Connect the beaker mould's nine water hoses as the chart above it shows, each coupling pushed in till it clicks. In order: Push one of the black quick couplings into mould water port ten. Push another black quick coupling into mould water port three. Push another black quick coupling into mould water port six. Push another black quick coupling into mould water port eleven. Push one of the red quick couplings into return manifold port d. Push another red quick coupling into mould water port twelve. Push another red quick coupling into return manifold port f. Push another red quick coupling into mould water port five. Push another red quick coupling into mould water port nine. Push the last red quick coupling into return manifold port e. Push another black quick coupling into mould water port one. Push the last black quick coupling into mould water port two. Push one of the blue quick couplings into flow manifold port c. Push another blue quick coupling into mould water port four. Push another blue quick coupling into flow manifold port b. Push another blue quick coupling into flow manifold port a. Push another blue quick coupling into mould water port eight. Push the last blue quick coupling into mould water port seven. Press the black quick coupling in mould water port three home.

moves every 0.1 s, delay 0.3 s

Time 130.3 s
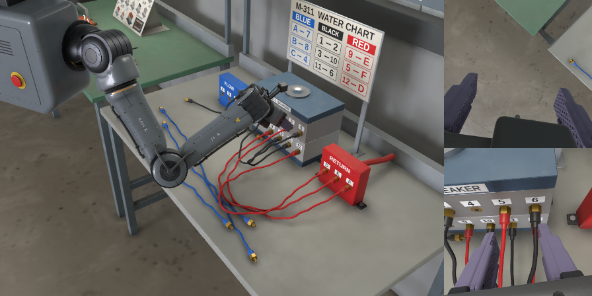C536 R545700559551572547568500427052e464685478 L337616692500600500589500455094e339552615

R462497553501485500500e519494516
R462500553500484501500e514500525
R461502554500483501500e510503530
R462505554501482500500e506505531
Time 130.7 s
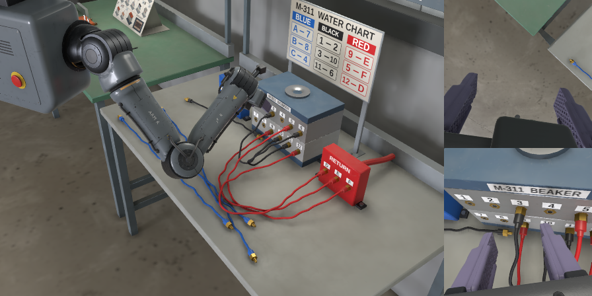C536 R529697582541572556581500441052e473681482 L337616692500600500589500455094e339552615

R461508553501481500500e504506532
R461511552501480500500e502505534
R462513552501479500500e500505535
R462516551501478500500e498504537
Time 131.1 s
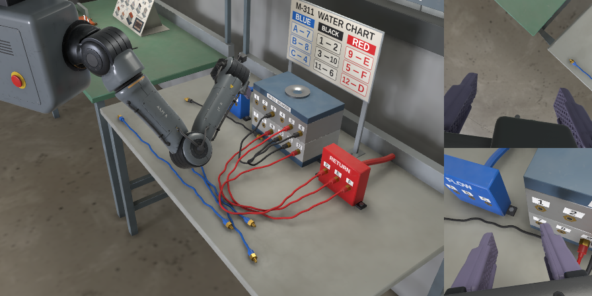C536 R512700606524572565594500465052e477682496 L337616692500600500589500455094e339552615

R462518550501478500500e498502539
R462520549501477500500e497500541
R462522548501477501500e496497543
R463524547501476501500e496494546
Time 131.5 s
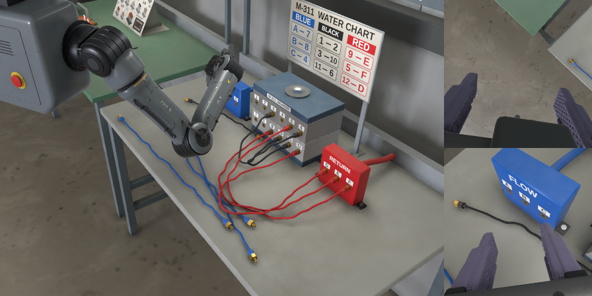C536 R495707628502572570600500497052e476684512 L337616692500600500589500455094e339552615

R463526546501476500500e496490550
R464528545501476500500e495484554
R465527542501477500500e496476556
R474521531500482500500e500473544
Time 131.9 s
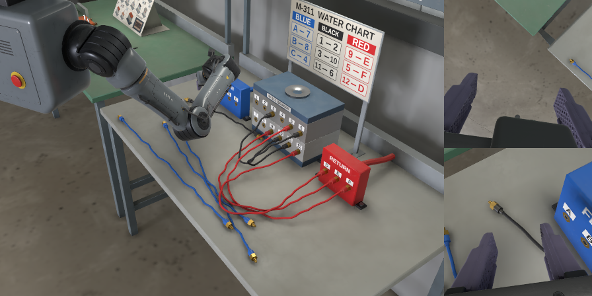C536 R478717649477571566595501532052e475681533 L337616692500600500589500455094e339552615

R486513518500489500500e502478529
R495507507e501489514
R498502501500499500500
hold
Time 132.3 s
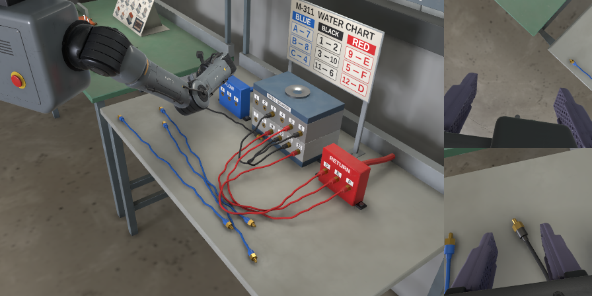C536 R467726663460571558583500556052e474671552 L337616692500600500589500455094e339552615

R501500500
hold
R500501501500500500484
R498507504
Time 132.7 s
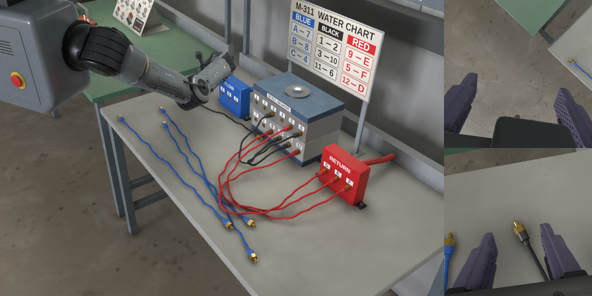C536 R467727663459571558582500557052e474670553 L337616692500600500589500455094e339552615

R496514507e499494509
R494522510500499500500e496490515
R494527512e491487522
R494528510501499500500e488486524
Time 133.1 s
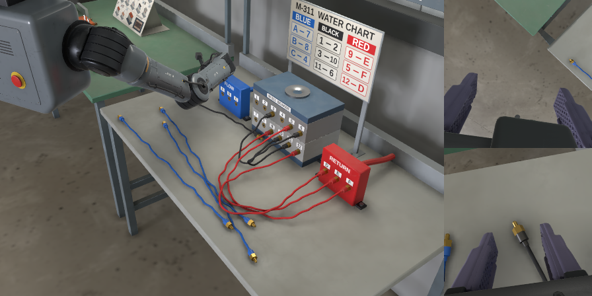C536 R466730665459571558582501557046e474669555 L337616692500600500589500455094e339552615

R497525506e487487523
R500518502e490491517
R501511501e493494511
R501505500e496497506
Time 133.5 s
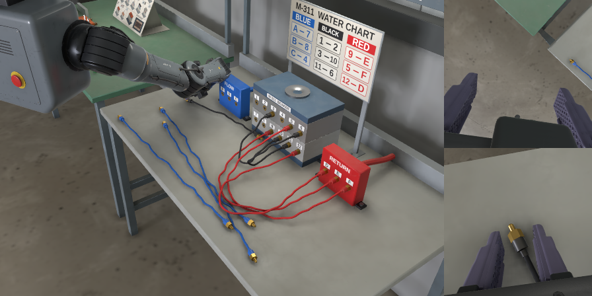C536 R463742669458570558581500559036e469663565 L337616692500600500589500455094e339551615

Re499499501
hold
R500501499500500500464
hold
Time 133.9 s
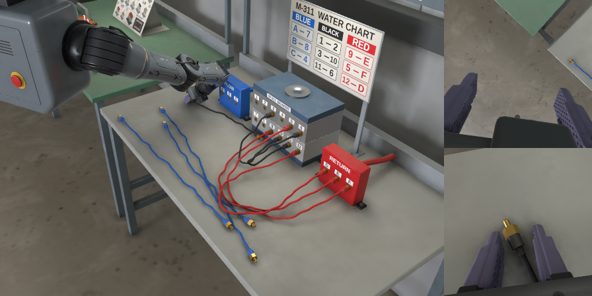C536 R464744669458570558581500559036e467661568 L337616692500600500589500455094e339551615

hold
hold
hold
hold
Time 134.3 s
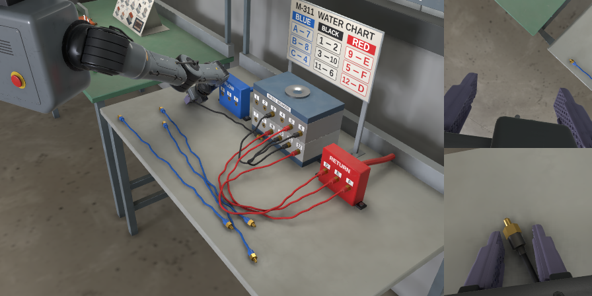C536 R464745669458570558581500559021e467661568 L337616692500600500589500455094e339551615

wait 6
R499501500
hold
R499501499
hold
hold
R496491498
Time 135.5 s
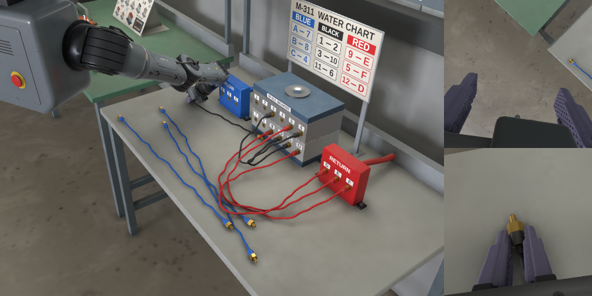C536 R464745669458570558581500559018e467662568 L337616692500600500589500455094e339551615

R490482496499500500500e520513473
R480478490e521516466
R469477486
R461477483
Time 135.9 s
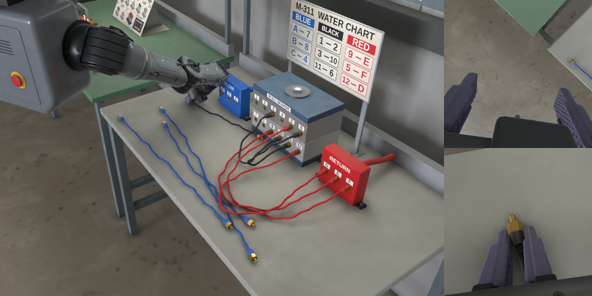C536 R462742668458570558581500558018e472665561 L337616692500600500589500455094e339552615

R454479480
R448480477
R444481475
R445481475
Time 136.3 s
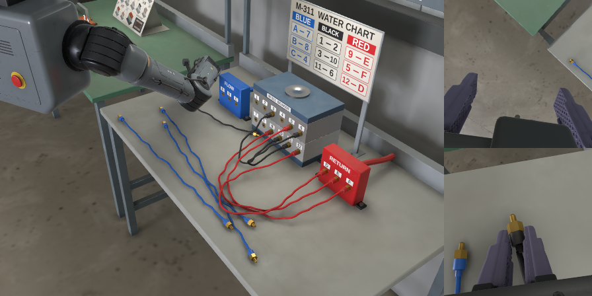C536 R448732662459571557581500558018e476673547 L337616692500600500589500455094e339552615

R447478477e491513488
R456472478500501500500
R479463480500504500500
R508464480500509500500
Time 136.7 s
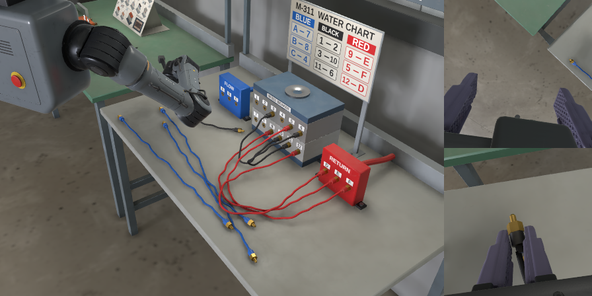C536 R425724651459571558581500558018e474679538 L337616692500600500589500455094e339551615

R538482479500516500500
R555500477499522500500e517500456
R561508475500527500500e513500451
R562509476500530500500e511498451
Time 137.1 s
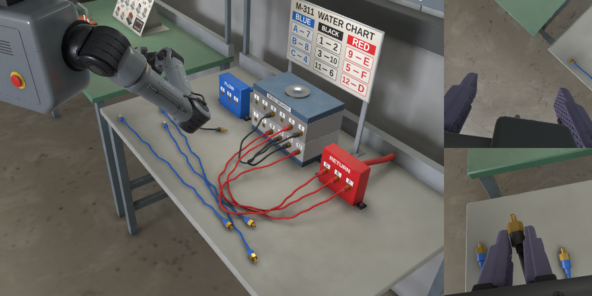C536 R420709642465570562587500549018e478679530 L337616692500600500589500455094e339551615

R562507476500532499500e508496457
R561504476500533499500e505495463
R560501475500534499500e504495470
R560499475500535499500e503495477
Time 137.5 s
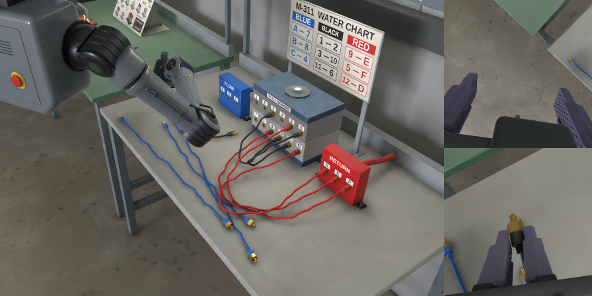C536 R447712631493571570600500509018e483678510 L337616692500600500589500455094e339551615

R560496474500534499500
R561493473500533500500
R562490472500532500500
R561489472499529499500
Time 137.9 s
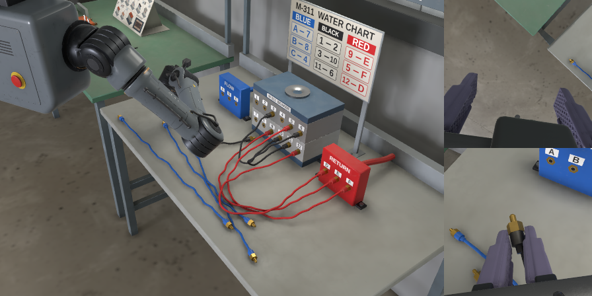C536 R473712619529571564591500459018e485676499 L337616692500600500589500455094e339552615

R560489473499526499500
R558494477499522500500
R552506487499516500500
R541515497500510500500e514489504
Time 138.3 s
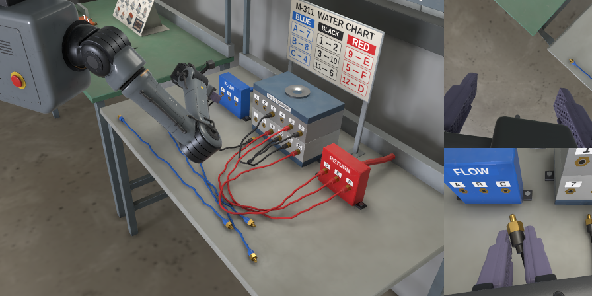C536 R500708607555571545564500423018e481679495 L337616692500600500589500455094e339552615

R528513504500505499500e512490504
R515508506e506495505
Re504497503
hold
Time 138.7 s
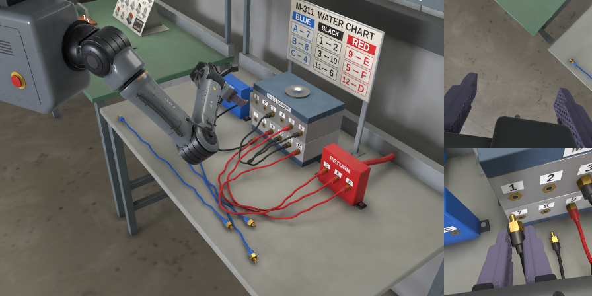C536 R520711602563571532546499411018e483677496 L337616692500600500589500455094e339552615

R500500500
hold
hold
R503501502
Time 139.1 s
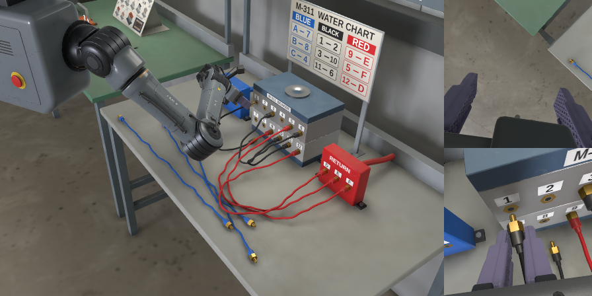C536 R523712603563570532546499411018e484676497 L337616692500600500589500455094e339552615

R506501504
R508500505
R508500506501499501500
R508499506501499500500
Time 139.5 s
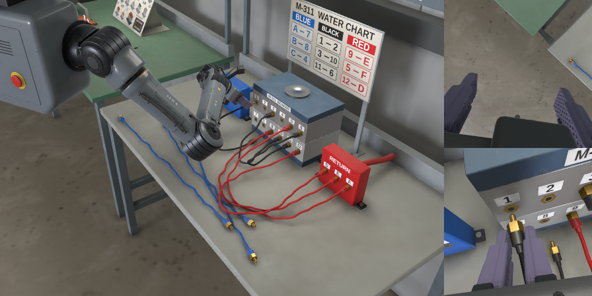C536 R523713604563571532546499411018e484676498 L337616692500600500589500455094e339552615

R509497506501500499500
R512495506502501498500
R512494506
R514493507502500498500
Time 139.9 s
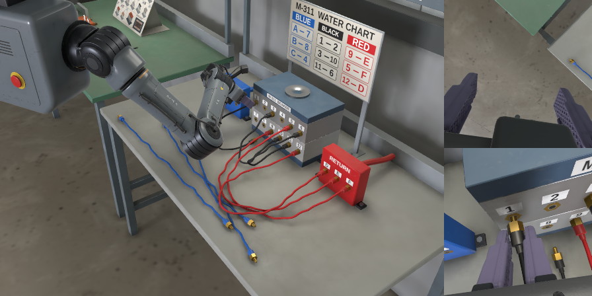C536 R526713606563571532546499411018e485676500 L337617691500600500589500455094e339552615

R516493508503500497500
R515493507
hold
hold
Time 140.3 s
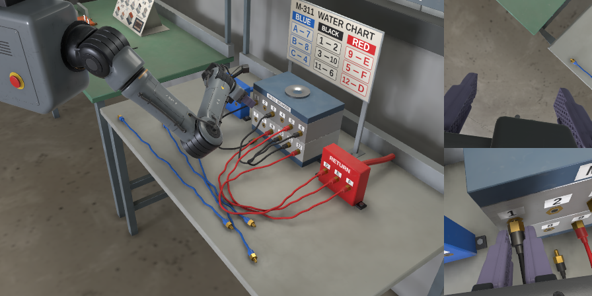C536 R527713607563571533547500412018e485676501 L336617691500600500589500455094e339552615

R507496504501501499500
R503498502501500500500
R500500501501500500500
R498501500
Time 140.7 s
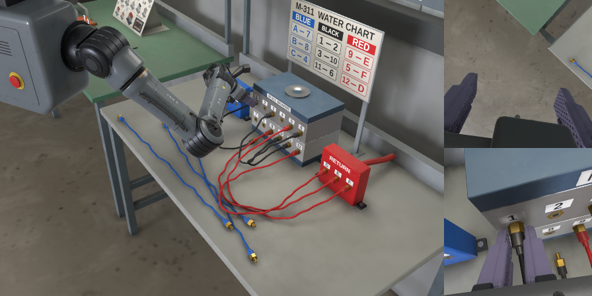C536 R527713607563571533547500412018e485676501 L336617691500600500589500455094e339552615

R498501500500500500500
hold
hold
R498501500500499501511
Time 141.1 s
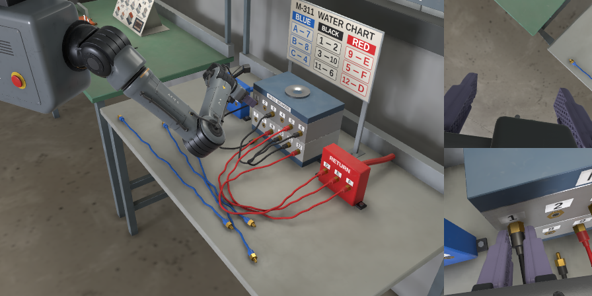C536 R527713607563570534547500412018e485675500 L337616692500600500589500455094e339552615

hold
hold
hold
hold
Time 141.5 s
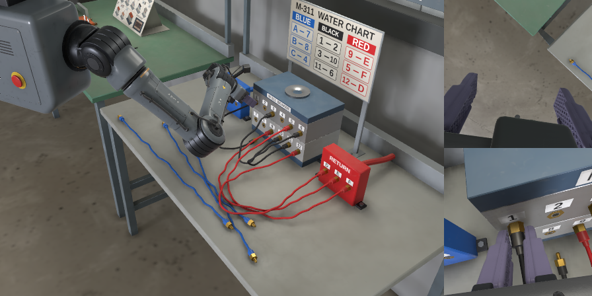C536 R527713607562571534547501412018e485676500 L337616692500600500589500455094e339552615

hold
R500499499
R496495497
R491490493
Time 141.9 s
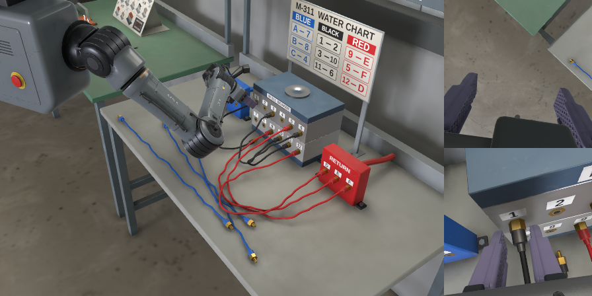C536 R527713607562571534548501412029e485676500 L337616692500600500589500455094e339552615

R485485484
R483482473500501500500
R491488464
R501499461499502500500
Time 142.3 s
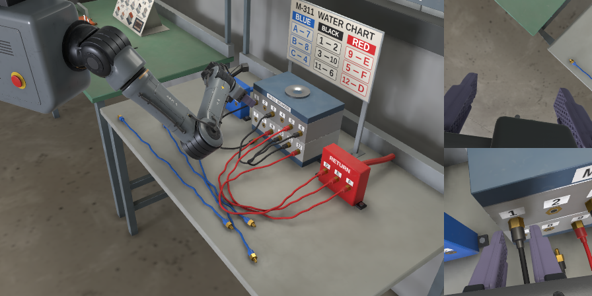C536 R524710605562571534548501412029e482679497 L337616692500600500589500455094e339552615

R506516469499502500500e500487468
R506530481500502500500e520471471
R503539492500502500500e530465485
R501541499500502500517
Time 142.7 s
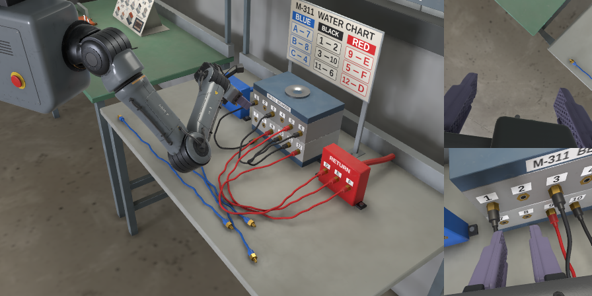C536 R521707590562571533546501411029e476679484 L337616692500600500589500455094e339552615

R500543501500502500500
R500541501
R501531501
R500518501
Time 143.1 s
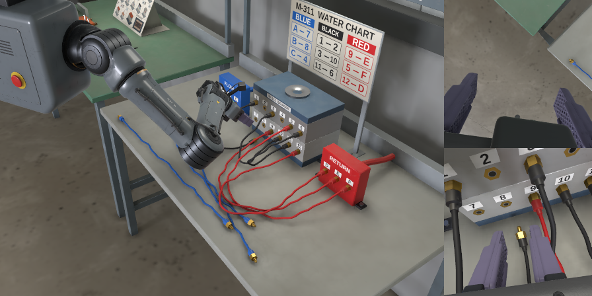C536 R523724587563571530543500410029e487667482 L337616692500600500589500455094e339552615

R499508501
hold
R500501500
hold
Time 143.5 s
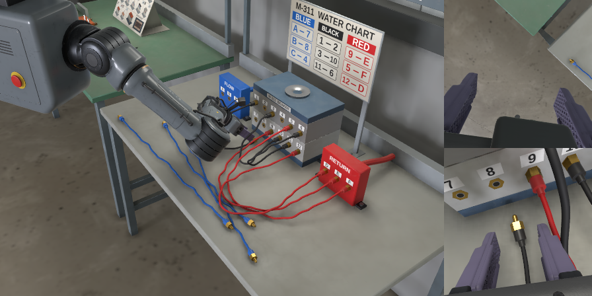C536 R523736587564571530543500410046e489667485 L337616692500600500589500455094e339552615

hold
hold
R504502503500506500488
R508505505500512500500
R508513507500514500500
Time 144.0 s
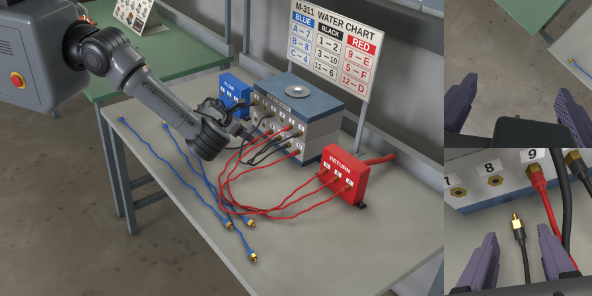C536 R523736587563571530543500410046e489667485 L337616692500600500589500455094e339552615

R507519505500512499500
R504517502500507499500
R502510500
R500505500
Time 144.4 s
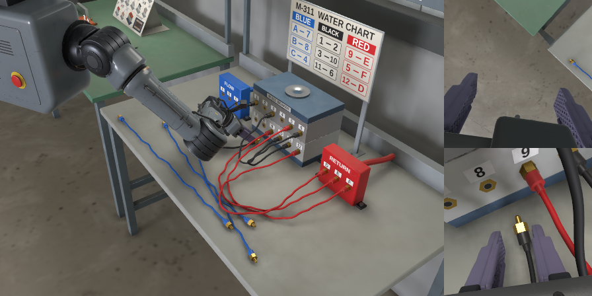C536 R526742589568571518525500403034e487673494 L337616692500600500589500455094e339552615

hold
hold
R500500500500500500466
hold
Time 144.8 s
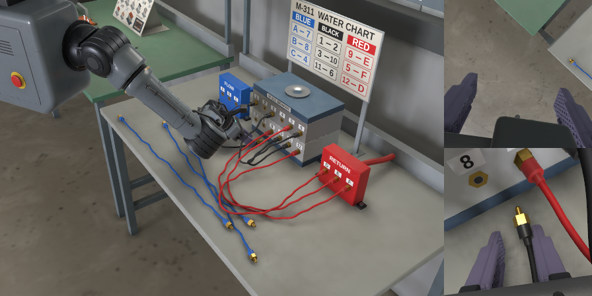C536 R527744589569571517523500403034e486674496 L337616692500600500589500455094e339552615

hold
hold
hold
hold
R500501500
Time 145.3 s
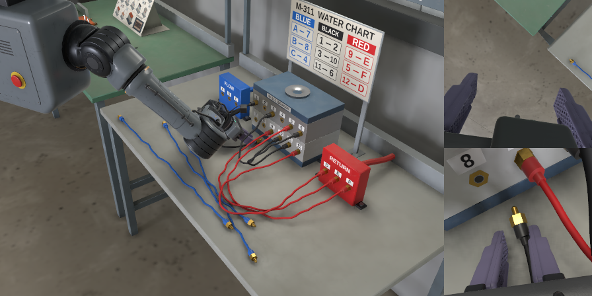C536 R527744589569571517523500403014e486674496 L337616692500600500589500455094e339552615

hold
hold
hold
hold
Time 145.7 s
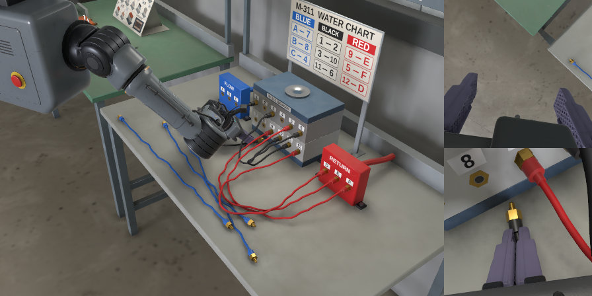C536 R527744589569571517523500403005e486673496 L337616692500600500589500455094e339552615

hold
R500501500500500500528
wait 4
R500500500
hold
hold
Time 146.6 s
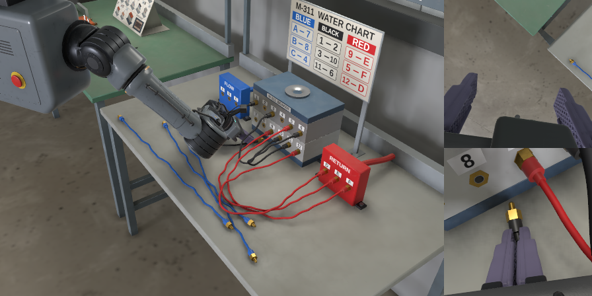C536 R527744589569571517523500403020e487673496 L337616692500600500589500455094e339552615

R499494500
R498485499
R495474497
R490465496500499501500
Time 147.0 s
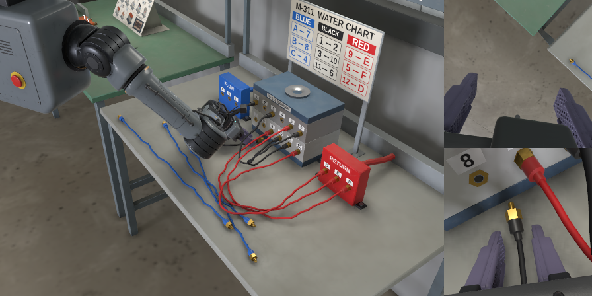C536 R526744589569571517523500403033e487673495 L337616692500600500589500455094e339552615

R487467495500499501518
R489477496
R493488498
hold
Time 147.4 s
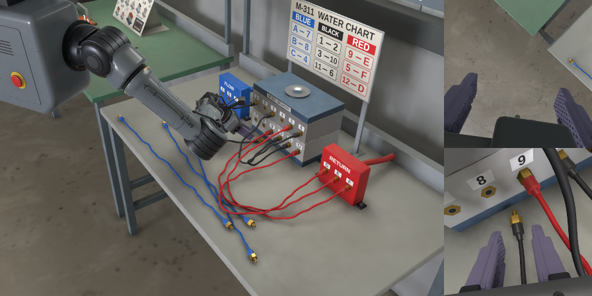C536 R523732588568571517524501403033e486672490 L337616692500600500589500455094e339552615

R500499500
hold
R500500500
hold
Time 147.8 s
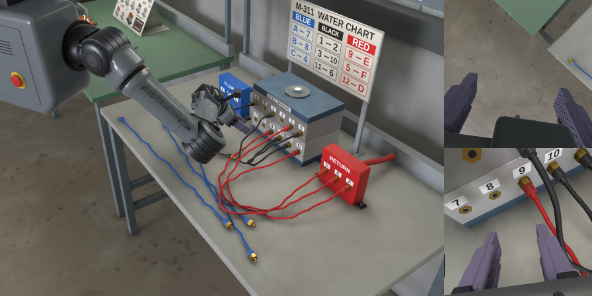C536 R521727587568571517524500403051e486672488 L337616692500600500589500455094e339552615

hold
hold
hold
R499489499500500500526
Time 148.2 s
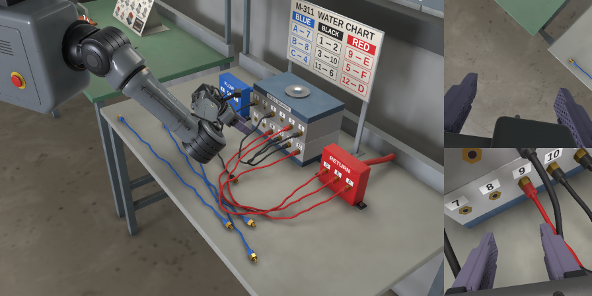C536 R521727587568571517524500403051e486672488 L337616692500600500589500455094e339552615

R497477497500501500500
R491464488500502500500
R484456476500505501500
R479461461499509501500e489499474
